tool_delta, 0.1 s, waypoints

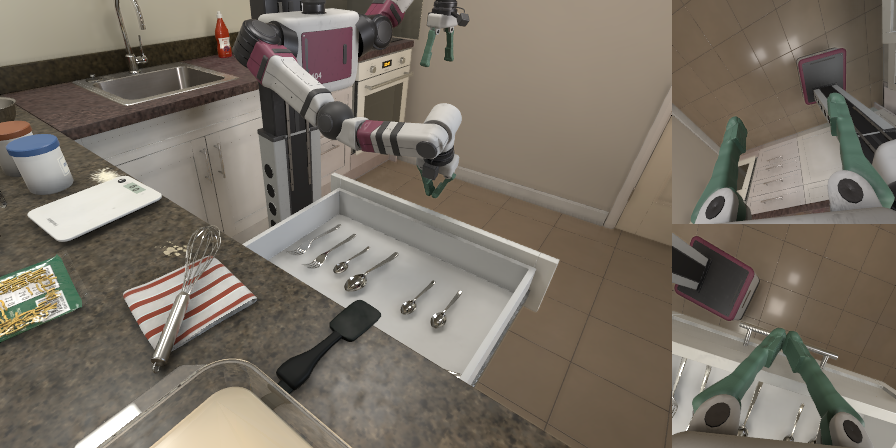R 247 479 845, 12 94 32, 82 9 -56, 0. L 302 246 1218, 0 100 0, -76 0 -65, 100. Camera 1368, 0 57 82, 100 0 0

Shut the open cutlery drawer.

R512488562507498499500 L500501500500500500500
